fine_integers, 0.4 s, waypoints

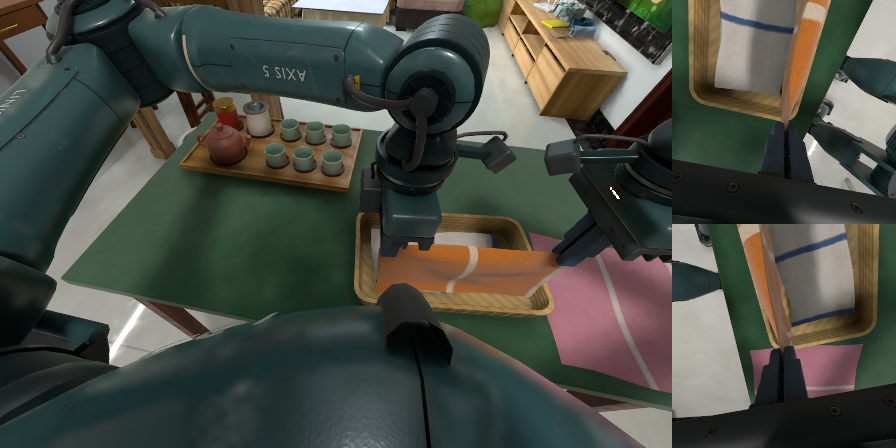R 344 -233 160, 0 -1 -100, 99 14 -1, 3. L 310 -11 160, 0 0 -100, -99 -14 0, 3. Base. Head 12 52. Camera 103 16 456, 60 13 -79, 21 -98 0
34357,-23323,15988,20550,23751,-131,279,31005,-1097,16009,23736,-20549,-66,268,0,0,0,2102,9073

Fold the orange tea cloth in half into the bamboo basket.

34082,-23380,13789,20552,23745,-135,543,30729,-1086,13747,23731,-20562,-73,474,0,-5,0,2100,9072
